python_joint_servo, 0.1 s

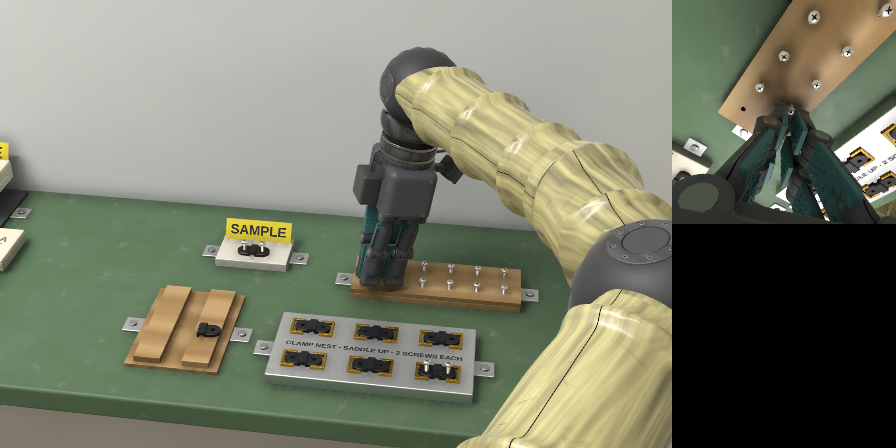R joints 101 16 72 62 -64 -81 -87, 921 -4 839, -11 13 -99, -79 -62 1, 7. Torso joints 495. Camera -6 -358 1533, 77 34 -54, 41 -91 0
arm.servo_j([1.756, 0.282, 1.256, 1.080, -1.117, -1.422, -1.511])
arm.gripper.move(0.007)
torso.move(0.495)

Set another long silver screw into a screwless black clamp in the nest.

arm.servo_j([1.775, 0.299, 1.268, 1.100, -1.115, -1.455, -1.582])
arm.gripper.move(0.004)
